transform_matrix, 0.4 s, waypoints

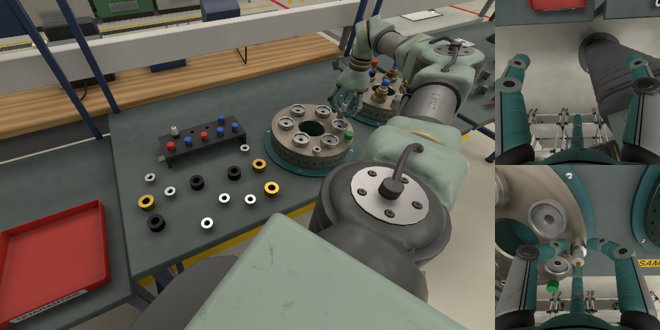R 216 -797 105, 0 -1 -100, -85 -52 0, 33, tips 0 -24 146, 21 12 147, -21 12 146. L 356 126 364, 0 0 -100, 0 -100 0, 142, tips 0 82 147, 71 -41 147, -71 -41 147. Base. Head -53 49. Camera 71 -66 585, 40 -53 -75, -80 -60 0
right matrix: 0.523 -0.852 0.004 0.216 -0.852 -0.523 -0.006 -0.797 0.007 -0.001 -1.000 0.105; gripper: 0.033; thumb: 0.000 -0.024 0.146; index: 0.021 0.012 0.147; middle: -0.021 0.012 0.146
left matrix: 1.000 0.002 -0.003 0.356 0.002 -1.000 0.001 0.126 -0.003 -0.001 -1.000 0.364; gripper: 0.142; thumb: 0.000 0.082 0.147; index: 0.071 -0.041 0.147; middle: -0.071 -0.041 0.147
base: 0.000 0.000 0.000
head: -0.925 0.849

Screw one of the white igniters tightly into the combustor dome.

right matrix: 0.499 -0.867 0.004 0.215 -0.867 -0.499 -0.005 -0.798 0.006 -0.001 -1.000 0.103; gripper: 0.022; thumb: 0.000 -0.020 0.146; index: 0.016 0.009 0.147; middle: -0.017 0.010 0.146
left matrix: 1.000 0.002 -0.003 0.355 0.002 -1.000 0.002 0.126 -0.003 -0.002 -1.000 0.364
